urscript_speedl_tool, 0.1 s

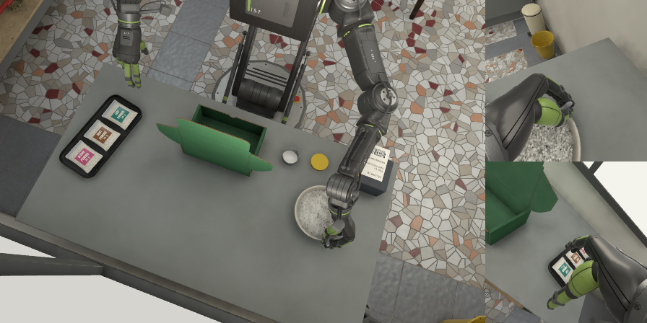R -274 941 601, 0 100 -1, -17 -1 -98, 96, tips 15 -12 123, 24 105 124, 6 106 125, -10 40 66, -21 39 60. L 293 1064 93, -43 84 -33, -86 -28 43, 0, tips 15 -42 123, 24 -54 125, 6 -53 124, -10 -41 61, -21 -40 55. Base. Camera 1134, 4 95 31, 100 -4 0

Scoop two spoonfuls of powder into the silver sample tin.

speedl(in_tool([0.000, 0.000, 0.000, 0.00, 0.00, 0.00]), a=5) # right
rq_move(0) # right
set_thumb([0.000, 0.000, 0.000]) # right
set_index([0.000, 0.000, 0.000]) # right
set_middle([0.000, 0.000, 0.000]) # right
set_ring([0.000, 0.000, 0.000]) # right
set_little([0.000, 0.000, 0.000]) # right
speedl(in_tool([-0.003, -0.005, -0.002, 0.00, 0.00, 0.00]), a=5) # left
rq_move(255) # left
set_thumb([0.000, 0.000, 0.000]) # left
set_index([0.000, 0.000, 0.000]) # left
set_middle([0.000, 0.000, 0.000]) # left
set_ring([0.000, 0.000, 0.000]) # left
set_little([0.000, 0.000, 0.000]) # left
set_base([0.000, 0.000, 0.00])
